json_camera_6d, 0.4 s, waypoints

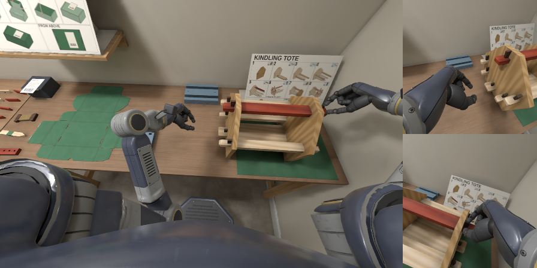R 433 -91 494, -40 31 86, 8 -92 37, 7, tips 15 31 125, 15 63 126, 6 44 74, -10 40 66, -21 39 59. L -35 -38 555, 60 43 67, -6 86 -50, 8, tips 15 -30 124, 15 -63 125, 6 -44 74, -10 -40 66, -21 -39 59. Base. Head 4 60. Camera 1533, 0 -50 -87
{"right": {"position": [0.433, -0.091, 0.494], "rotation": [-0.911, -0.216, -0.350, 0.076, -0.925, 0.372], "gripper": 0.007, "thumb": [0.015, 0.031, 0.125], "index": [0.015, 0.063, 0.126], "middle": [0.006, 0.044, 0.074], "ring": [-0.010, 0.040, 0.066], "little": [-0.021, 0.039, 0.059]}, "left": {"position": [-0.035, -0.038, 0.555], "rotation": [0.796, -0.262, -0.546, -0.057, 0.865, -0.499], "gripper": 0.008, "thumb": [0.015, -0.030, 0.124], "index": [0.015, -0.063, 0.125], "middle": [0.006, -0.044, 0.074], "ring": [-0.010, -0.040, 0.066], "little": [-0.021, -0.039, 0.059]}, "base": [0.000, 0.000, 0.000], "head": [0.061, 1.048]}

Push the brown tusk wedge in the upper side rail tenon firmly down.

{"right": {"position": [0.440, -0.054, 0.473], "rotation": [-0.916, -0.213, -0.340, 0.074, -0.923, 0.378], "gripper": 0.007, "thumb": [0.015, 0.032, 0.125], "index": [0.015, 0.062, 0.126], "middle": [0.006, 0.043, 0.074], "ring": [-0.010, 0.040, 0.066], "little": [-0.021, 0.039, 0.059]}, "left": {"position": [-0.035, -0.038, 0.555], "rotation": [0.795, -0.257, -0.549, -0.057, 0.870, -0.490], "gripper": 0.008, "thumb": [0.015, -0.031, 0.124], "index": [0.015, -0.063, 0.125], "middle": [0.006, -0.044, 0.074], "ring": [-0.010, -0.040, 0.065], "little": [-0.021, -0.039, 0.059]}, "base": [0.000, 0.000, -0.001], "head": [0.058, 1.047]}
